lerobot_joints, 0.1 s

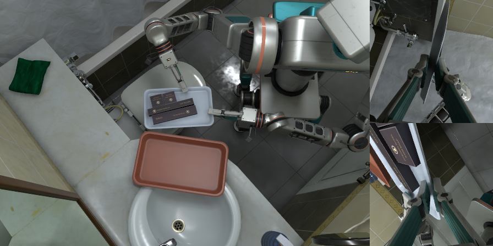R joints -25 19 92 124 -110 129 3, 231 -541 21, 64 46 -62, -66 -8 -74, 6. L joints 74 -13 -88 90 -140 19 92, 333 -418 17, -14 -98 -11, 1 -11 99, 13. Torso joints 122. Camera 762 -509 1230, -30 -2 -95, -6 100 0
{"right_j1.pos": -25.2, "right_j2.pos": 18.6, "right_j3.pos": 91.7, "right_j4.pos": 124.1, "right_j5.pos": -109.6, "right_j6.pos": 129.4, "right_j7.pos": 2.9, "right_grip.pos": 4, "left_j1.pos": 74.5, "left_j2.pos": -13.4, "left_j3.pos": -88.3, "left_j4.pos": 90.5, "left_j5.pos": -139.8, "left_j6.pos": 18.9, "left_j7.pos": 91.8, "left_grip.pos": 9, "t1.pos": 122.4}

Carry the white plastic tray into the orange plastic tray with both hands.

{"right_j1.pos": -25.7, "right_j2.pos": 18.8, "right_j3.pos": 91.7, "right_j4.pos": 124.1, "right_j5.pos": -109.0, "right_j6.pos": 129.0, "right_j7.pos": 3.1, "right_grip.pos": 0, "left_j1.pos": 74.6, "left_j2.pos": -13.4, "left_j3.pos": -88.4, "left_j4.pos": 90.6, "left_j5.pos": -140.3, "left_j6.pos": 19.0, "left_j7.pos": 92.3, "left_grip.pos": 8, "t1.pos": 123.7}
